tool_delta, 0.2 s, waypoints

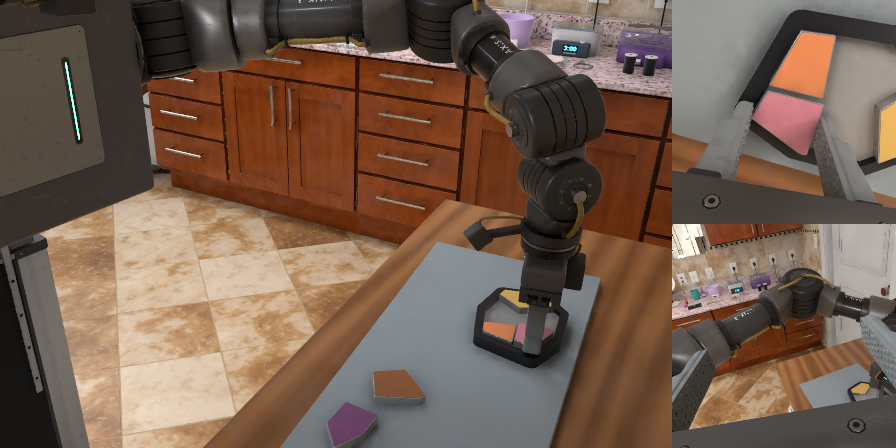R -156 76 673, 70 7 71, 72 -7 -69, 110. L 250 530 732, 0 100 1, 32 0 95, 47. Camera 570, 0 46 89, 100 0 0

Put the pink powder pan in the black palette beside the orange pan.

R500500500 L500498503500500501496
